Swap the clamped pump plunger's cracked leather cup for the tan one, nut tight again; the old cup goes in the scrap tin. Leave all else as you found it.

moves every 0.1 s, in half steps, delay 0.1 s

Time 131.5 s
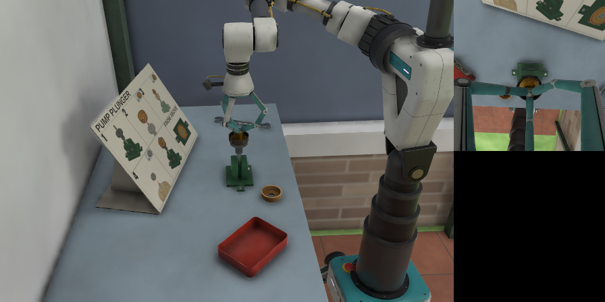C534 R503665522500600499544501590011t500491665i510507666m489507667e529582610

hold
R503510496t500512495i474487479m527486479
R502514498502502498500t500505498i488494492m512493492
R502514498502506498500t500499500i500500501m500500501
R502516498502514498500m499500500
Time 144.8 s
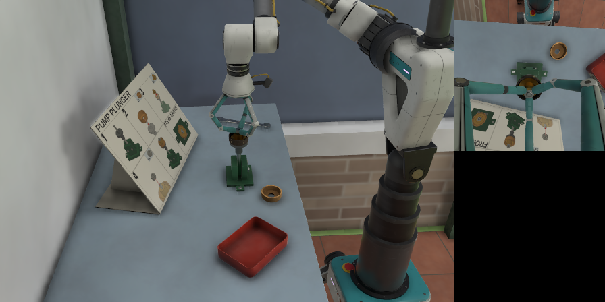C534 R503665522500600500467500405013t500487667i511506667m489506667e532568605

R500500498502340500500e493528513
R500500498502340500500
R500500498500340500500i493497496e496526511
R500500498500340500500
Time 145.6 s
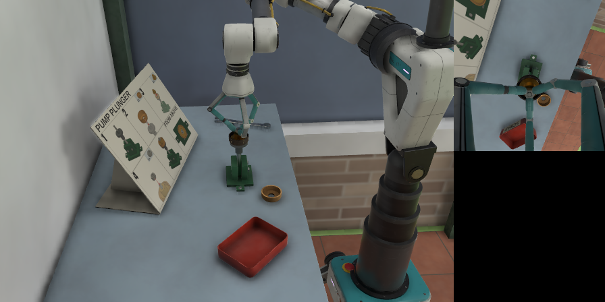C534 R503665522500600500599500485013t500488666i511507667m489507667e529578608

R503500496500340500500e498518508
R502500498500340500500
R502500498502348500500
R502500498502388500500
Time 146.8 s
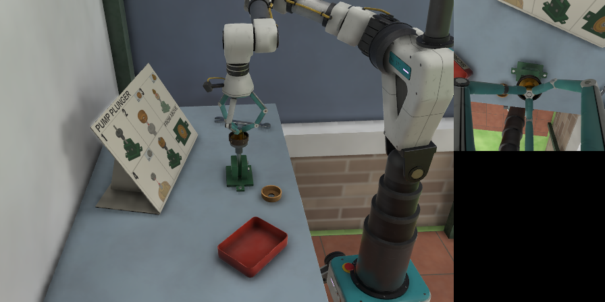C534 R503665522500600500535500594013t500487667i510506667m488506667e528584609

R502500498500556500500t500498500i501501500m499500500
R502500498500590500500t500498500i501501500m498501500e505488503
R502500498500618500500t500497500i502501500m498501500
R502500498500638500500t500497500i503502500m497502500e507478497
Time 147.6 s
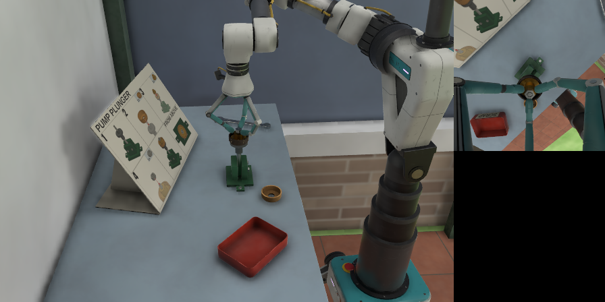C534 R503665522500600500600500509024t500482667i516509667m484509667e529579608

R502500498500652500500m500501500
R502502498500652500500m500501500e509472496
R502502498500652500500
R502502498500652500500i500500501
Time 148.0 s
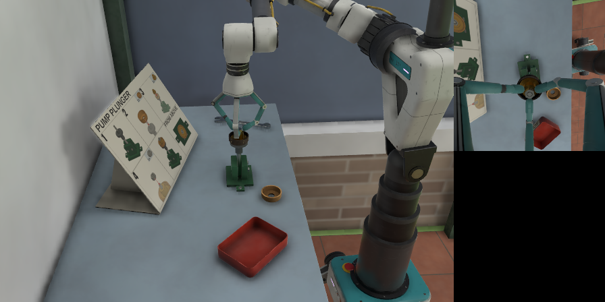C534 R503665522500600500574500432024t500482667i516509667m484509667e530575607

R502500498500652500500e509474494
R502500498500652500500
R502500498500652500500e512468492
R503500496500652500500
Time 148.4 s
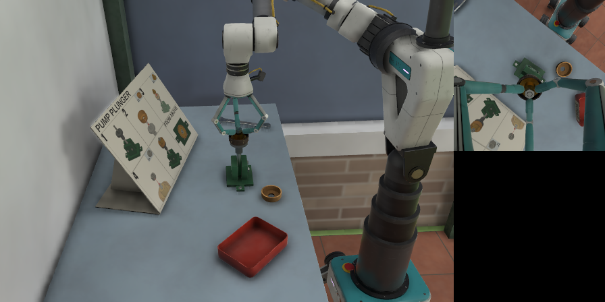C534 R503665522500600500500500400024t500482667i516509668m484509667e531571606

R502502498500652500500e511468488
R502502498500652500500
R502502498500652500500e513466488
R502500498500652500500
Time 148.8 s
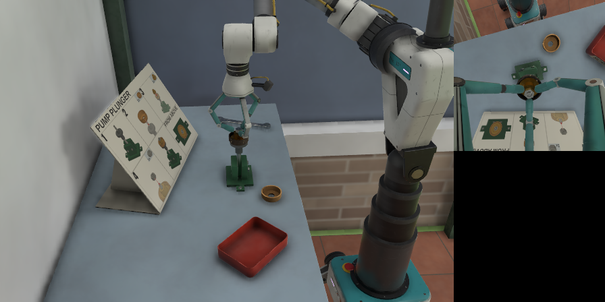C534 R503665522500600500426500433024t500482667i516509668m484509667e533566604

R502500498500650500500e513464484
R502500498500652500500
R500500498500652500500e516462483
R502502498500652500500
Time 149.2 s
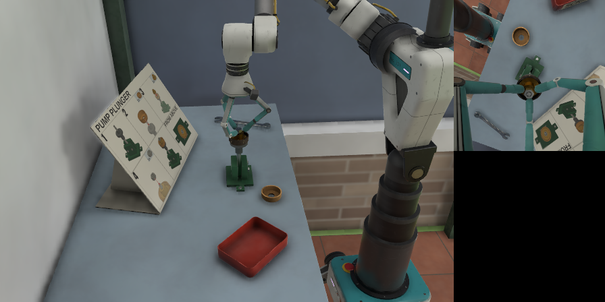C534 R503665522500600500400500510024t500482667i516509668m484509667e534560601

R502502498500644500500e519460477
R502500498502606500500
hold
hold
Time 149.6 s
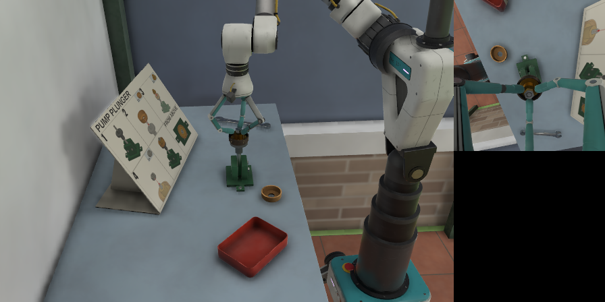C534 R503665522500600500431500572024t500482667i516509668m484509667e537554597

hold
hold
hold
Rt500502501i497498500m502498500
Rt500504501i496497500m504497500
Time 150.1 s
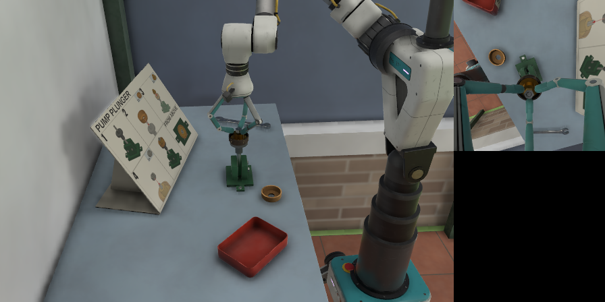C534 R503665522500600500436500577024t500482667i516509668m484509667e537553596

Rt500505500i496497500
Rt500505500i495497500m504498500
Rt500501500i495498500m500501500
Rt500501499i499499499m502499499
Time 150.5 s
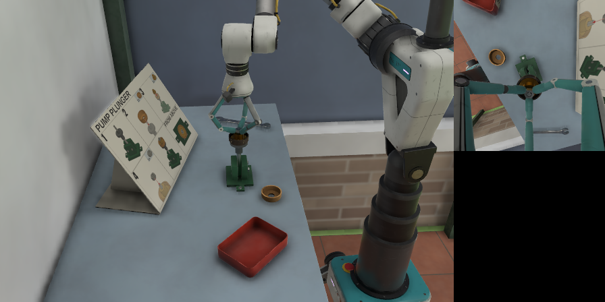C534 R503665522500600500436500577016t500486668i512507668m487507668e537553596

Rt500504497i497498497m504497497
Rt500505497i496497497m506497497
R502502498500492502500i496498497
R502502498500452500500
R502500498500406500500
R502500498500370500500m504497498e485542532
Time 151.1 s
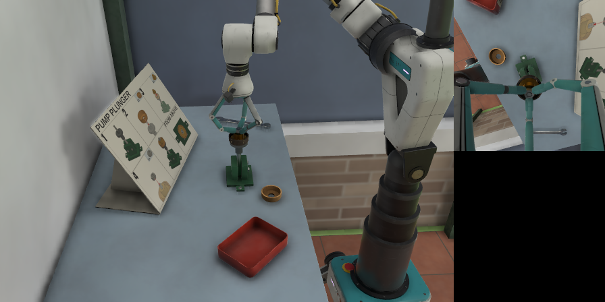C534 R503665522500600500434500575013t500487667i511506667m488507667e537554597

R502500498500352500500e486542530
R502500498500346500500i495497497m505497497
R500500498500342500500t500505497i494496497m506497497e488540526
R500500500500342500500
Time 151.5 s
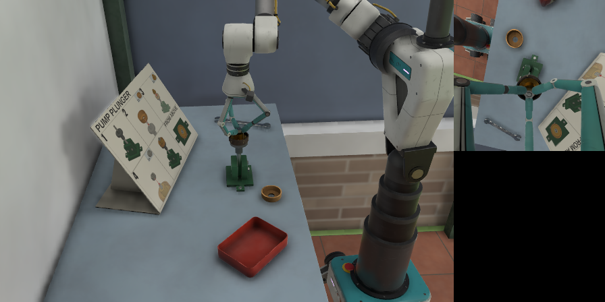C534 R503665522500600500400500506013t500487667i511507667m488506667e534560601

R500500500500342500500e492534521
R500500498500342498500
R500500498500340500500e492532517
R500500498500340500500
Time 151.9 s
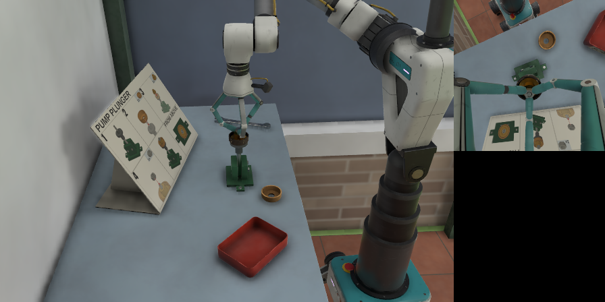C534 R503665522500600500431500428013t500487667i511506667m489507667e533566604

R500500498500342500500e493532515
R500500498500342500500
R500500498500342500500e494528511
R500500498500340500500
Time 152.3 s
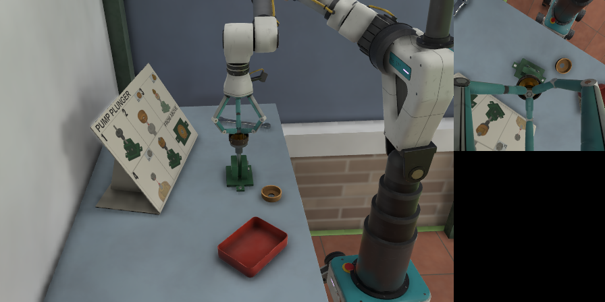C534 R503665522500600500511500401013t500487667i511506667m489507667e531571606

R500500498500340500500e494526509
R500500498500342500500
R500500498500342500500e495522505
R500500498500342500500
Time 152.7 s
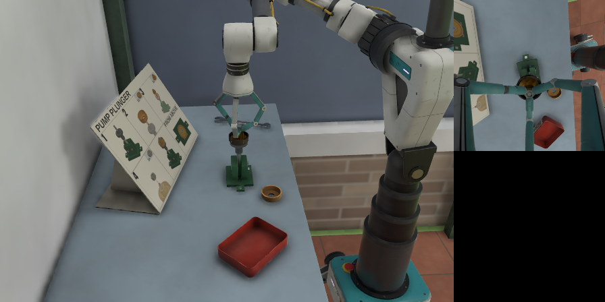C534 R503665522500600500583500444013t500487667i511506668m489507667e530576608

R501500496500340500500e496520507
R501500496500340500500i493496496m505495497
R503500496500340500500
R502500498500342500500e496524507
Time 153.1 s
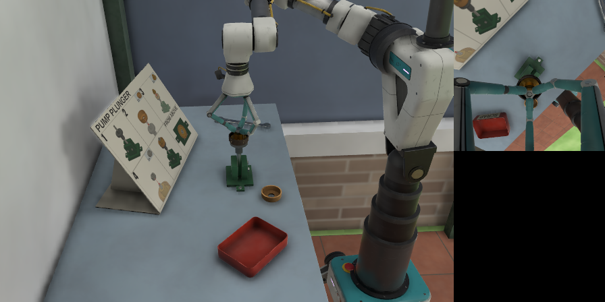C534 R503665522500600500596500528013t500488667i511507668m489507667e529579608

R502500498500350500500
R502500498500390500500
R503500496500436502500
hold
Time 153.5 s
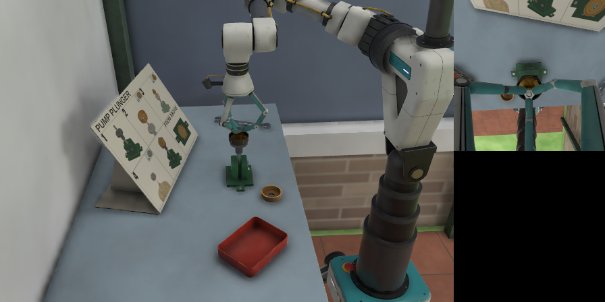C534 R503665522500600500547500588013t500487667i511507667m488506667e528583609

R503502496500490500500
hold
hold
hold
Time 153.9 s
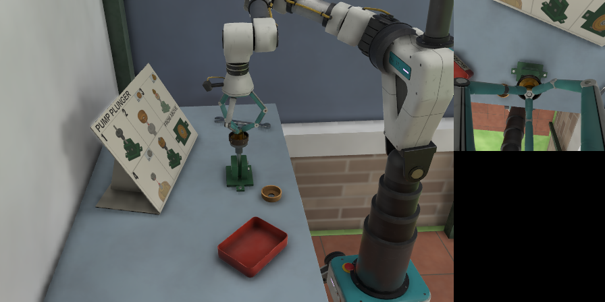C534 R503665522500600500536500593013t500488667i510507667m488506667e528584609

R502500498500502500500t500503499i495496497m505497498
R502500498500508500500t500501499i498499499m502499499e504492501
R502500498500528500500t500499500i501500500m499500500e505490503
R503502496502556500500t500499500i501501500m499501500
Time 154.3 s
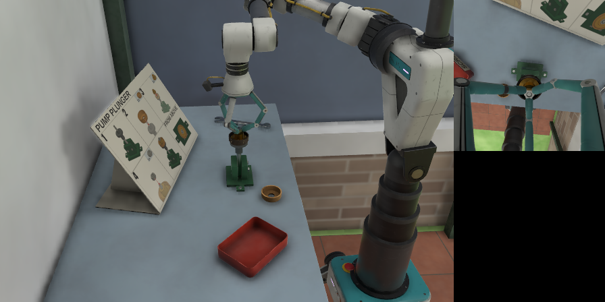C534 R503665522500600500538500592014t500487667i511506667m488507667e528584609

R502500498502592502500t500498500i502501500m498501500
R502500498502624502500t500497500i502502500m498501500e506480499
R502500498500644502500t500496500i503502500m497501500
R502500498500654500500t500498500e508476500
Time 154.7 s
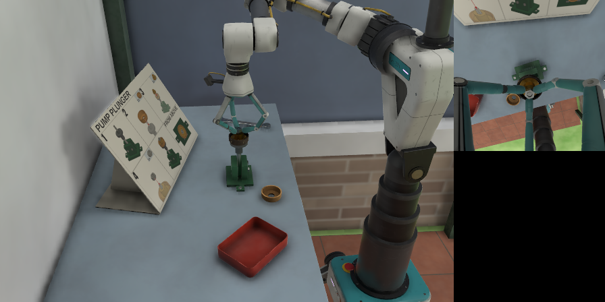C534 R503665522500600500578500562020t500484667i514508668m486508668e528582609

R502500498500658500500
R502500498500660500500e509474498
R502502498500660500500t500499500
R502500498500660500500m500501500e511470498
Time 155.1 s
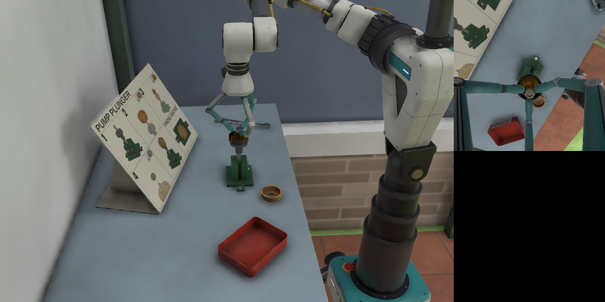C534 R503665522500600500598500481023t500482667i515509668m484509668e529578608

R502502498500660500500
R500500498500660500500
R502500498500660500500e509472494
R502500498500660500500
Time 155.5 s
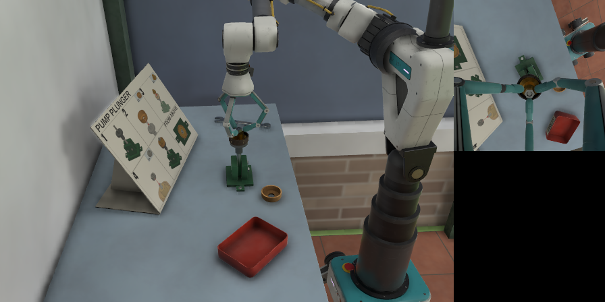C534 R503665522500600500558500418024t500481667i515509668m484509668e530574607

R502500498500660500500e511470494
R502500498500660500500
R502502498500660500500e512466490
R502502498500660500500
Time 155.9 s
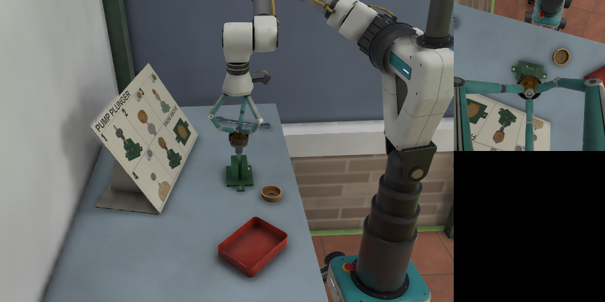C534 R503664522500600500464500407024t500481667i515509668m484509668e532569606

R503500496500660500500e515462489
R502500498500652500500
R502500498500612500500
hold
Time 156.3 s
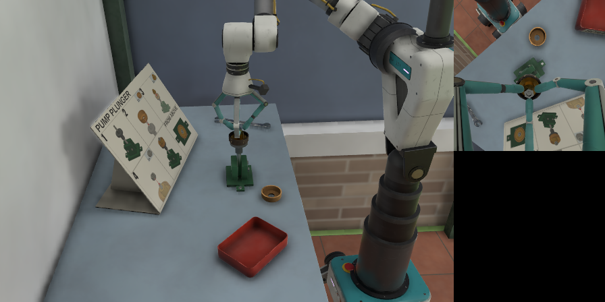C534 R503664522500600500406500466024t500481667i515509668m484509668e533563603

R502502498500528500500
hold
hold
hold
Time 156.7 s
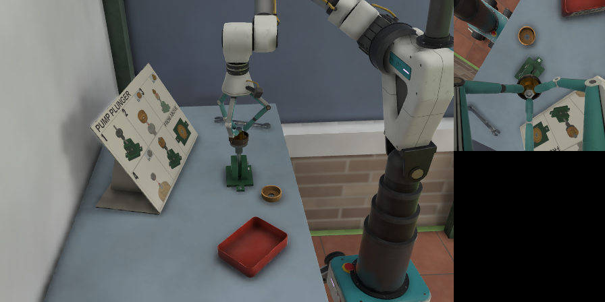C534 R503665522500600500401500484024t500481667i515509668m484509668e534562602

Rt500503500i497498500m503498500
Rt500505500i495497500m504497500
Rm504497500
Rt500505500i495497500m505498500
Rt500499500i500500499m505498500
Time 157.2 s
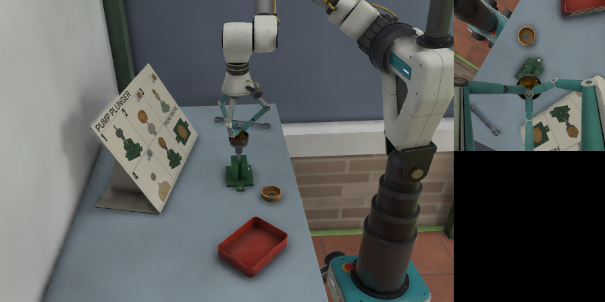C534 R503665522500600500401500484015t500486668i511507668m488507668e534562602

Rt500502499i498498498m502499498
Rt500504497i495497496m504497496
hold
R502500498500492502500m504498498
R502500498500454502500e500508508
R502500498500408500500
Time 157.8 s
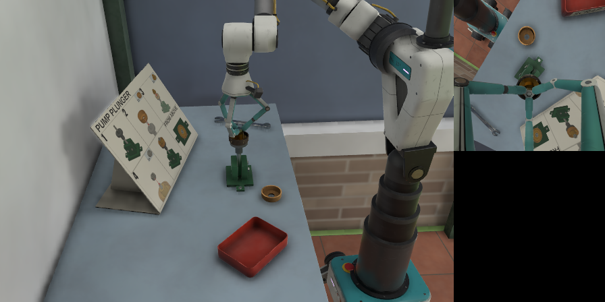C534 R503665522500600500401500484013t500487667i511507667m489506667e534562603

R502500498502372500500e492528517
R502500498500356500500
R502500498500348500500i495496497m505498497e492530517
R502500498500346500500t500505498i494496497m506497497
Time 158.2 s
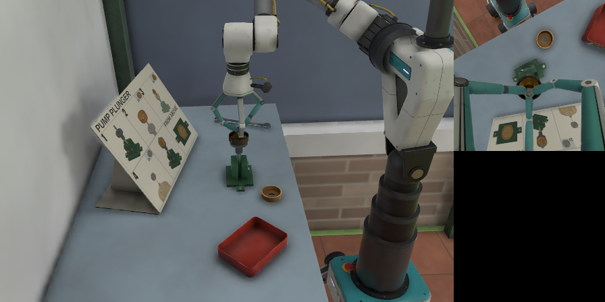C534 R503665522500600500426500432014t500487667i511507667m488506667e533566604

R500500498502346500500t500505497m506497496
R500500498500346500500e493530513
R500500498500346500500
R500500498500344502500e497524514
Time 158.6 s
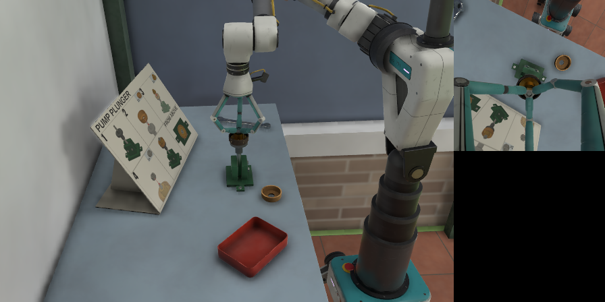C534 R503665522500600500501500400013t500487667i511507667m489506667e531571606

R500500498500344502500
R500500498500344500500
R500500498502346500500e494524507
R500500498502346500500
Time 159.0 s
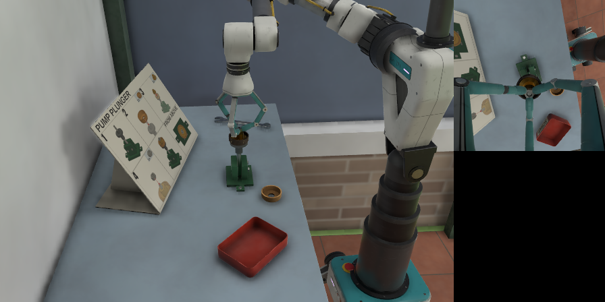C534 R503664522500600499576500435013t500487666i511507667m489507667e530575608

R500498498500346502500e498518508
R502500498500344500500
R502500498500344500500t500504498i493495496m506496497
R502500498500344500500e498522510
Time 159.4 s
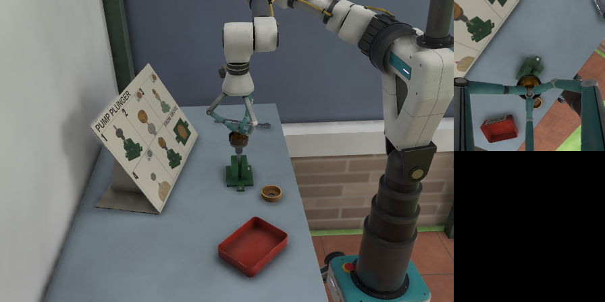C534 R503664522500600500599500514013t500487666i511507668m489507667e529579608

R500500498500344500500
R500500498500352500500e500516510
R500500498500392500500
hold
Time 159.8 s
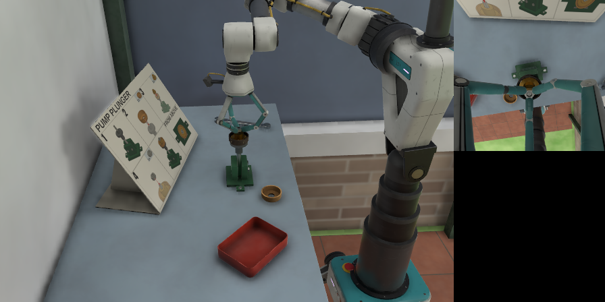C534 R503664522500600500555500583013t500487666i511506667m489507667e528583609

R503500496500474500500
hold
Rt500503499i494496497m506496497
Ri495496497m505497497
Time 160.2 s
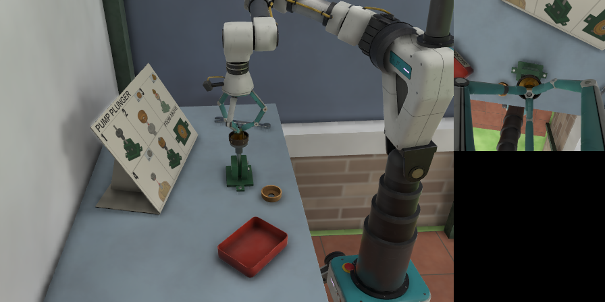C534 R503664522500600500532500595013t500487666i510506667m489507667e528583609

Rt500502499i495497497
R502498498m504497498
R502492498
R502488498
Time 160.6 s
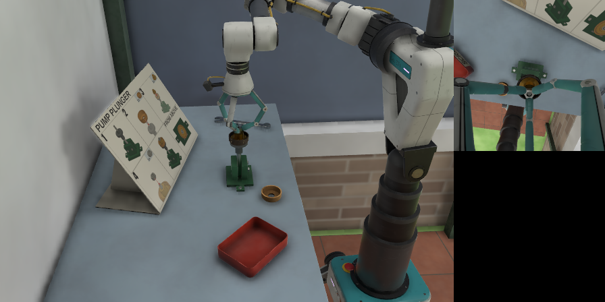C534 R503664522500600500531500595013t500487667i511506667m489507667e528583609

R502488498
hold
R502496498
hold
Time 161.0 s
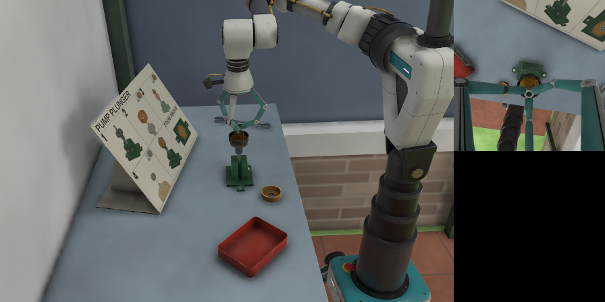C534 R503662522500600500531500595013t500486667i510506667m488506667e529582609

hold
hold
R503484505502502500500
R505472515502506502500
R510470541500516502500
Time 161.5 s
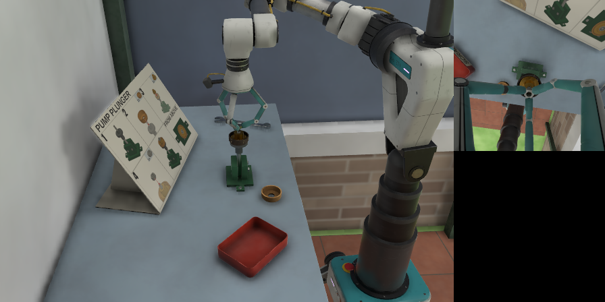C534 R503662522500600500531500595013t500486667i510506667m488506667e529582609

R517482567500526500500
R523492597500538500500e564506587
R526502618500546500500e579516600
R528514628500550500500e592526609
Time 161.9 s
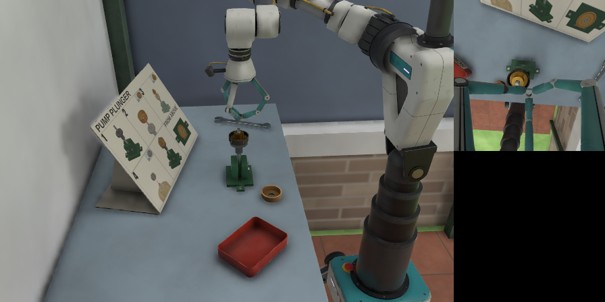C534 R505658531499600500542500591013t500486667i510506667m488506667e535582618

R529532627500548500500
R524562609502542498500
R519590586502534498500
R513616554502522498500
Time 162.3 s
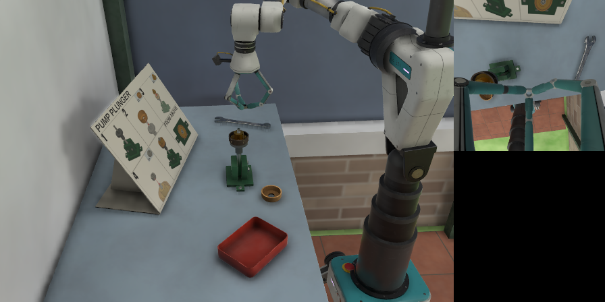C534 R509662551499600499564501577013t500486667i510506667m488506667e549587634

R508630528502512500500e517556524
R506638511e502552511
R504640503e495552505
R504632501e490550498
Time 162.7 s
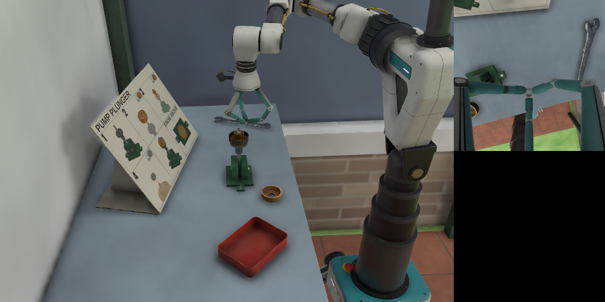C534 R510678558500600500572500570013t500486667i510506667m488506667e552596638

R504618499500500502500e492546498
R502594498
R502568498
R502542498
